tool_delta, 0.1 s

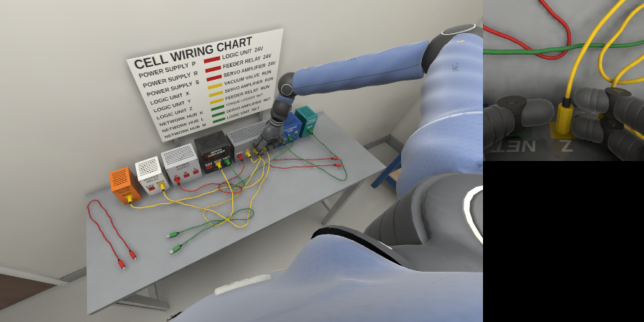R 119 777 677, -16 99 -3, -85 -16 -49, 16, tips 0 -20 158, 15 19 160, -15 19 160. Base. Head -26 52. Camera 825, 0 79 62, 100 0 0

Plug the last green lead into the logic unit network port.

R501501497500500500499t500501500i500499500m500500500 B500500500 E500500
